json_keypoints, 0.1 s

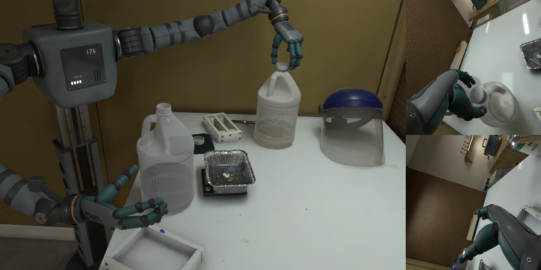R 572 -92 210, 15 93 34, 98 -11 -15, 96, tips 15 -13 123, 21 106 124, 4 106 125, -13 107 122, -28 104 102. L 402 585 302, -1 -1 -100, -99 14 0, 61, tips 23 -10 124, 23 -87 125, 6 -84 125, -10 -41 60, -22 -40 54. Camera 1076 -379 643, -66 58 -48, 66 75 1
{"right": {"points": [553.6, -203.4, 169.1, 514.8, -85.8, 218.5, 628.9, -98.2, 201.4], "thumb": [14.9, -12.6, 122.9], "index": [21.3, 106.1, 124.1], "middle": [3.8, 105.9, 125.2], "ring": [-12.7, 107.1, 122.0], "little": [-27.8, 104.4, 102.0]}, "left": {"points": [402.5, 586.1, 422.2, 361.8, 590.8, 302.4, 441.7, 579.8, 302.0], "thumb": [22.5, -9.9, 124.2], "index": [22.5, -86.5, 125.2], "middle": [6.1, -84.4, 124.6], "ring": [-9.7, -41.3, 59.6], "little": [-22.0, -40.4, 54.2]}}

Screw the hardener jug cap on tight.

{"right": {"points": [553.7, -203.0, 168.6, 515.1, -85.4, 217.9, 629.1, -97.9, 200.6], "thumb": [15.0, -11.7, 123.1], "index": [21.4, 105.4, 124.1], "middle": [3.8, 106.1, 125.2], "ring": [-12.6, 106.4, 122.0], "little": [-27.7, 104.5, 101.9]}, "left": {"points": [403.1, 586.0, 421.4, 361.3, 590.7, 301.7, 443.1, 579.4, 301.1], "thumb": [16.8, -8.1, 124.5], "index": [23.2, -86.0, 125.5], "middle": [6.4, -86.1, 124.8], "ring": [-9.7, -39.4, 63.9], "little": [-21.5, -39.6, 57.6]}}
